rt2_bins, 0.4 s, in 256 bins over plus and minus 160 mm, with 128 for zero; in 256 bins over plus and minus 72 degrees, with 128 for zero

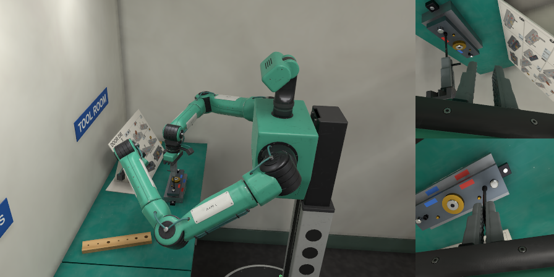R 491 -150 145, 0 -1 -100, 27 96 0, 4. L 608 -53 228, -11 -66 -75, 85 -44 27, 22. Base. Camera 247 1253 1071, 6 -88 -46, -100 -8 3

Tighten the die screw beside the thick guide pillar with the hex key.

0 128 128 128 128 128 40 255 128 128 128 128 128 128 205 128 128 128
